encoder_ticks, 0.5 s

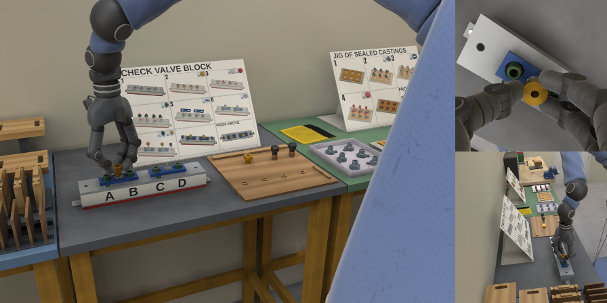R joints 123 -1 -132 91 -46 31 -95, 787 122 93, 1 0 -100, 12 -99 0, 14, tips 0 -18 177, 15 17 177, -15 20 178. Torso joints 638. Camera -52 579 520, 65 -65 -39, -71 -70 0
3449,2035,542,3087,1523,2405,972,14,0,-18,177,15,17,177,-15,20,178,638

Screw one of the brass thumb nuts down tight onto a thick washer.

3379,2079,654,3067,1373,2347,1597,0,0,-7,172,15,10,175,-15,9,174,639
